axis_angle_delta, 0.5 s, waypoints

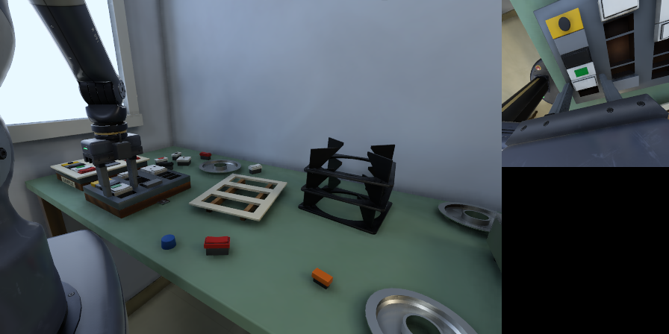R 216 368 855, 0 0 -100, 92 39 0, 54. Base. Camera 182 -241 1085, 53 79 -32, 83 -56 1

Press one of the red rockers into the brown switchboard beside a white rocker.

position: 2.0 -5.1 3.6; rotation: -0.01 0.00 -1.00 10.6; gripper: 6.3
base: 0.0 0.0 0.0
